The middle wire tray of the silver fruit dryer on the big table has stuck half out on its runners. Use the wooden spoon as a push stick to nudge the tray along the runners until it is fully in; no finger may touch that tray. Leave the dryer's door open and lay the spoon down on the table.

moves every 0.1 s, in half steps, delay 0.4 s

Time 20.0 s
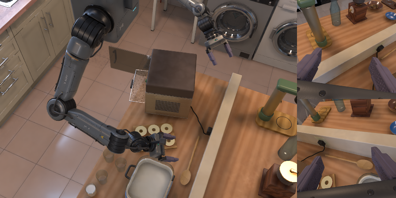C554 R538812403582556515509513401094e415767427 L608799529547556432413514452094e527757634

hold
B501501497
B502503490
B504506480
B507509469
B509512459
B511515451
B512517444
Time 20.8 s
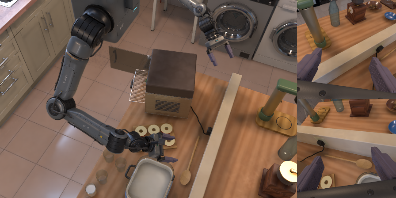C554 R536812402582556513507513401094e414767428 L609799526545556431412514454094e529757634

B514518437
B515519431
B517521426
B517522424
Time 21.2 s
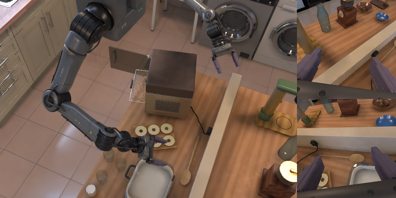C554 R523812396583556500491513401094e406767441 L614799507534556424406514468094e553757625

B518522423
B518522422
B517522423
B516521426
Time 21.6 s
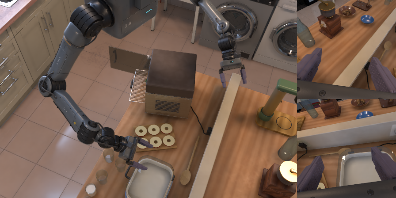C554 R505812391581556484472513405094e400767455 L616799482518556419402514487094e575757613

B516520430
B515519435
B513517441
B511515448
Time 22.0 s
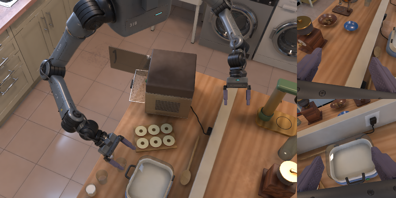C554 R483812390575556465451513414094e396767477 L612799452499556417401514511094e604757589

B509513457
B507510466
B505507476
B503504486
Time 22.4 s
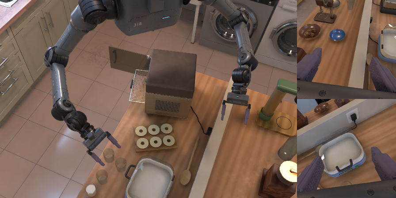C554 R465812393567556451435513425094e396767497 L604799429483556419405514530094e623757563

hold
hold
L492514504500500500460 B500500500
L483530509503500500460
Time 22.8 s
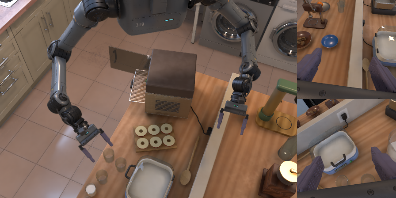C554 R456812396562556445428513432094e399767508 L598799418475556421409514539094e631757547

L468552516504498501460
L459570521506498499460
L449586527507498500460
L447590527507498500472
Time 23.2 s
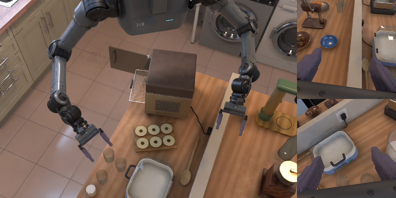C554 R456812396562556444428513432094e399767508 L596802419475557422409513539093e630758548

L447590527506496499500e450538512
L445590529506496499500e449538511
L445592529507498500500e450532507
L449590527507498500500e454528500
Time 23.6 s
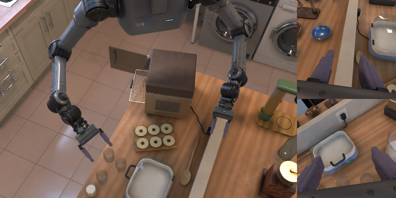C554 R456812396562556444428513432094e399767508 L587817423475560424408511538043e625763549

L456594525508498499500e475518483
L467600520508498499500e491510466
L488596509507498500500e487510460
L502592504507498500500e485510456
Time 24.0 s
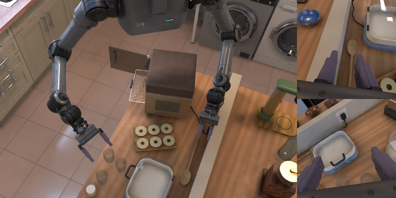C554 R456812396562556444428513432094e399767508 L574840430477564427408509537036e611772551

L507570500e489508464
L510542497503498500500e490506477
L504520501e493502490
hold
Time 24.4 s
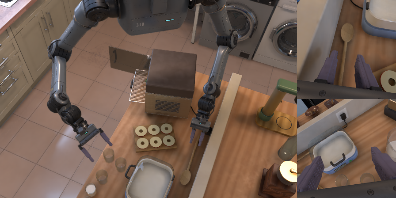C554 R456812396562556444428513432094e399767508 L570862433478568430407507536036e608775542

hold
hold
L499512494
L497528488
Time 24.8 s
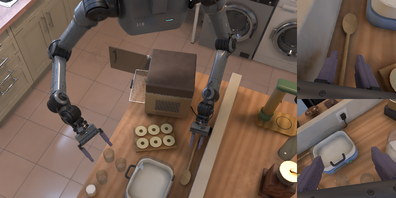C554 R456812396562556444428513432094e399767508 L571867433479569431407507535036e607775539

L493544480e478510456
L494556478e471510443
L497548478e468508450
L495536486501500498500e473504462
L497526490e483502469
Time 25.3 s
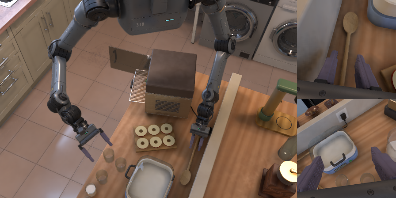C554 R456812396562556444428513432094e399767508 L570872431479569431407507535036e604777534

L499518492e487500475
L498510496e492500487
hold
hold
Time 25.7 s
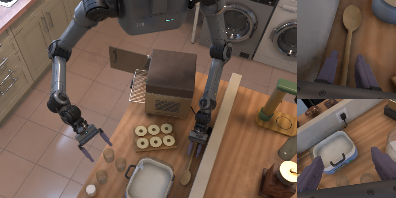C554 R456812396562556444428513432094e399767508 L569881427479569431407507536036e599778526

hold
L500500500500500500464
hold
hold
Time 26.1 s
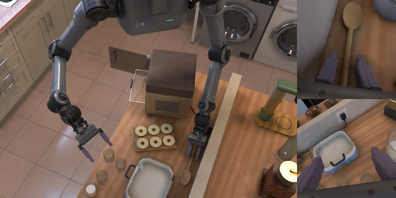C554 R456812396562556444428513432094e399767508 L569883426479570431407507535036e597778523

hold
hold
hold
hold
hold
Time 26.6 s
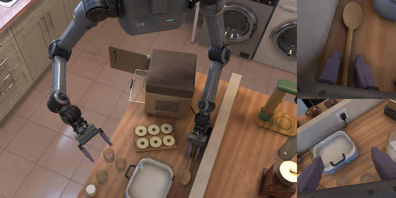C554 R456812396562556444428513432094e399767508 L569883426479570431407507535023e597778523

L500498500
L500486503
L504470505
L504444511
L501420516499498502500
L497406520499496502500
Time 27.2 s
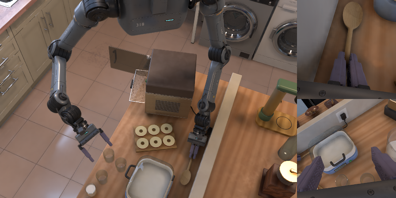C554 R456812396562556444428513432094e399767508 L569883426479570431407507535011e597778523

L491400521500496500500
L489398524500494500500
L493400530499492502500
L499404534499492502500e538472549
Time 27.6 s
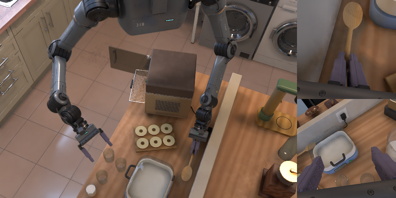C554 R456812396562556445428513432094e399767508 L570871428480570431406507535011e607775531

L502404537499492502500
L502402537499492502500
L505402536499492502500
L505404536499492502500
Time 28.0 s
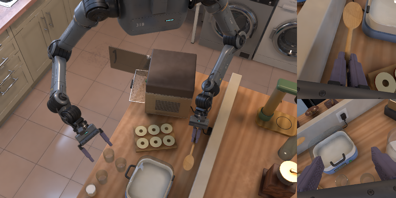C554 R456812396562556445428513432094e399767508 L568846435484570430405507529011e620767545

L504404538499492502500
L503410535500494500500
L504418531500494500500
L503440522500494500500
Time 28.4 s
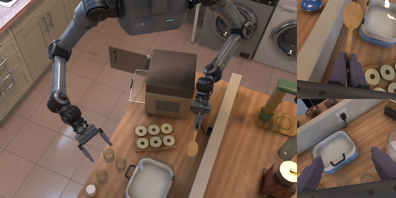C554 R456812396562556445428513432094e399767508 L569827443487569429403506524011e627761551

L501462516
L498482506
L500494500
hold
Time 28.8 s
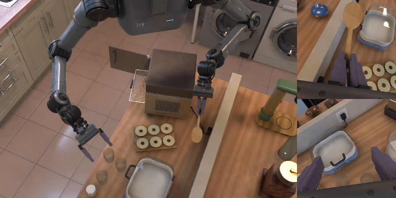C554 R456812396562556445428513432094e399767508 L570805452491569428402506518011e635750556

hold
hold
B498497503
B495493508
